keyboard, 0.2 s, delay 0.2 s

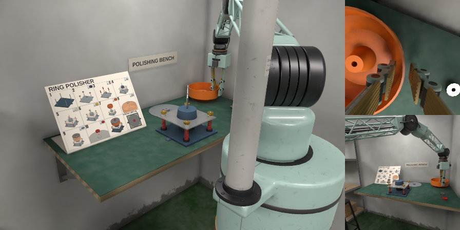R 285 555 1681, 0 100 -1, 82 -1 -57, 30. Base. Camera 625, 0 39 92, 100 -1 0

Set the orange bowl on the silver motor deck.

-
